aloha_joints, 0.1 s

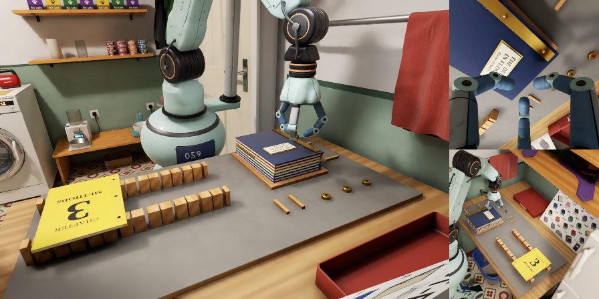R joints -22 17 113 -4 43 15, 389 164 121, -2 0 -100, 99 16 -2, 31, tips 0 -24 132, 20 12 133, -20 12 132. Torso joints 256. Base. Camera 884 -243 363, -84 36 -40, 41 91 -4
[-0.384, 0.296, 1.965, -0.069, 0.753, 0.270, 0.21, 0.000, -0.024, 0.132, 0.020, 0.012, 0.133, -0.020, 0.012, 0.132, 0.256, 0.000, 0.000, 0.000]

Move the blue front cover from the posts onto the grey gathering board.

[-0.433, 0.210, 2.100, -0.075, 0.725, 0.388, 0.21, 0.000, -0.024, 0.132, 0.020, 0.011, 0.133, -0.020, 0.012, 0.132, 0.257, 0.000, 0.000, 0.000]
